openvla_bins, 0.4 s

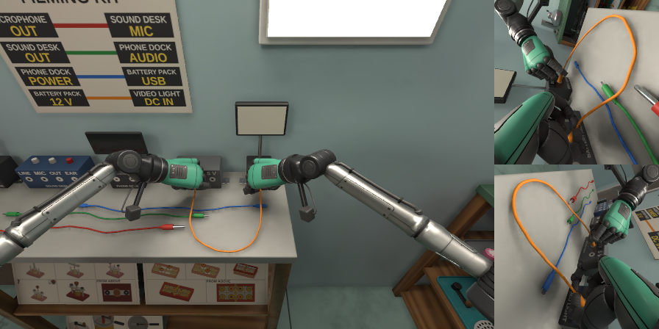R 33 64 660, -4 29 96, -100 -5 -3, 0, tips 18 37 107, 24 51 109, 7 45 63, -10 43 56, -22 42 51. L -142 64 660, 5 30 95, -100 4 4, 0, tips 18 -37 107, 19 -52 109, 7 -45 62, -10 -43 56, -22 -42 51. Base. Head 0 34. Camera 498, 0 -78 -63

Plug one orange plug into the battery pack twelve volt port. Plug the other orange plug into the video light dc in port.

128 128 128 128 128 128 20 127 116 132 126 143 131 127 127 136 128 126 135 128 126 132 128 128 128 128 128 128 19 127 140 132 126 112 132 127 129 136 128 130 133 129 130 133 128 128 128 128 128
